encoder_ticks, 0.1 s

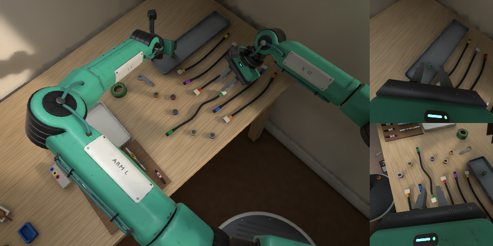R joints 81 -16 -79 43 -69 73 -81, 595 309 101, -32 58 -75, 75 64 18, 25. L joints -51 123 24 85 -70 23 9, 724 534 104, 63 -6 -77, -10 -100 0, 38. Torso joints 525. Camera 130 243 860, 36 19 -91, 23 -97 -11
2968,1861,1153,2535,1259,2880,1122,25,1468,3453,2317,3011,1251,2306,2147,38,525

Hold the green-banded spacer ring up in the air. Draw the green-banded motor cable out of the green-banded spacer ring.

2991,1871,1167,2543,1268,2900,1134,25,1515,3442,2309,3025,1253,2341,2142,38,524
